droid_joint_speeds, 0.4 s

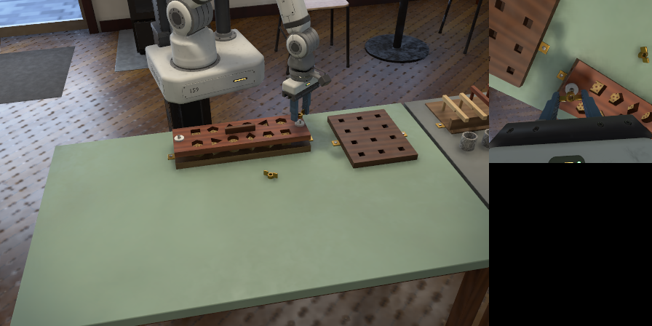R joints -31 30 128 0 22 8, 408 210 876, 0 0 -100, 40 -92 0, 41. Torso joints 531. Base. Camera 1476 -356 1642, -74 27 -62, 37 93 -4

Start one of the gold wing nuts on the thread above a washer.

[0.02, 0.08, -0.01, 0.00, -0.07, -0.02, 0.72, 0.000, 0.000, 0.000, 0.000]
